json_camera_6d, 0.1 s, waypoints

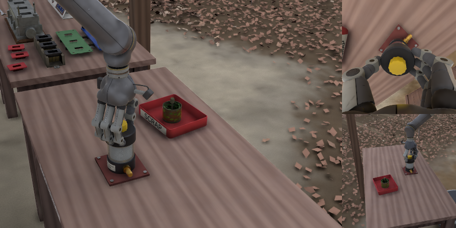R -148 46 1268, -3 86 50, -43 44 -79, 83, tips 0 -57 176, 30 39 178, 0 49 178, -30 40 178. Base. Camera 821, 3 -86 -50
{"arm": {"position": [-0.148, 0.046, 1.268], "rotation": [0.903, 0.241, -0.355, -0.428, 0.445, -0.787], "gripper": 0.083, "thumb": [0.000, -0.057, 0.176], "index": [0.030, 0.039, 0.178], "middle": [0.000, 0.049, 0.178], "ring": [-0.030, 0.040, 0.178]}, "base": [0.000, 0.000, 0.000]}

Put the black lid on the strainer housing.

{"arm": {"position": [-0.150, 0.046, 1.272], "rotation": [0.284, 0.494, -0.822, -0.959, 0.120, -0.259], "gripper": 0.068, "thumb": [0.000, -0.024, 0.171], "index": [0.030, 0.025, 0.175], "middle": [0.000, 0.025, 0.174], "ring": [-0.030, 0.021, 0.174]}, "base": [0.000, 0.000, 0.000]}
